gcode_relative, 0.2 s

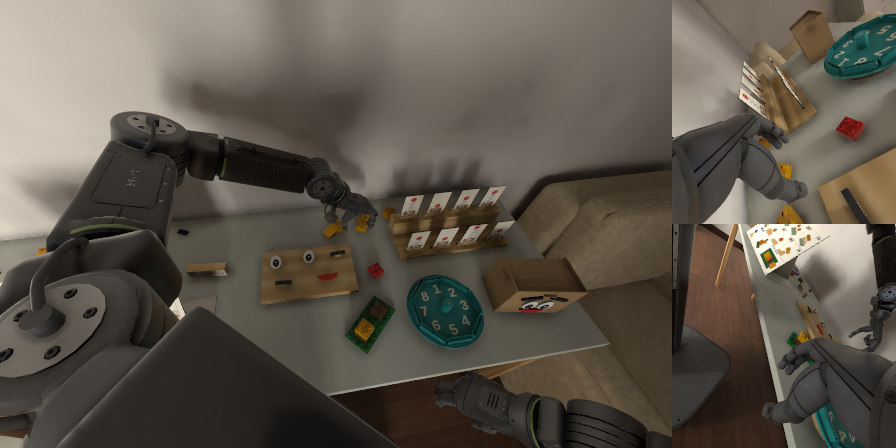R 264 -121 847, -1 0 -100, 7 100 0, 47, tips 13 9 104, 20 68 105, 5 69 105, -9 34 55, -18 32 50. L 531 220 857, -1 0 -100, -72 69 1, 54, tips 13 -6 105, 20 -72 105, 5 -72 105, -8 -34 55, -18 -33 50. Base. Head 31 50. Camera 119 40 1406, 55 33 -77, 52 -86 0

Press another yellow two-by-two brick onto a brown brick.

T2 G91 G1 X39.4 Y-5.4 Z-0.7 A0.0 B-0.1 C8.6 S54.1
